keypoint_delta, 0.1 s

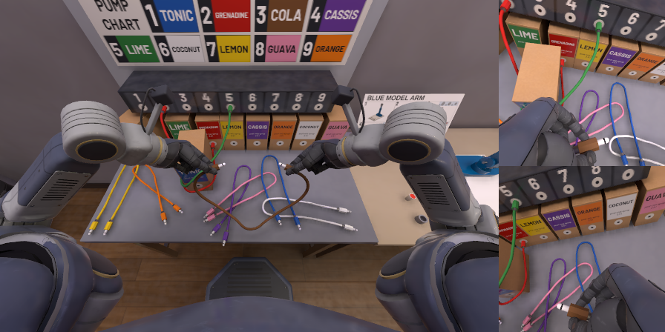R 106 364 245, -72 68 -16, 29 50 81, 5, tips 16 32 124, 16 59 125, 7 45 63, -10 43 56, -22 41 51. L -100 364 246, 71 68 -17, 29 -50 -81, 5, tips 17 -32 124, 17 -59 126, 7 -45 63, -10 -43 56, -22 -42 51. Base. Head 0 55. Camera 1446, 0 82 57, 100 0 0

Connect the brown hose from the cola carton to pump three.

R496499500503504504500499496t501518494i503482493m500500500r500500500l501499501 L496501500500501504503496496t504482494i501517493m500500500r501501500l501500500 B500528500 E501500
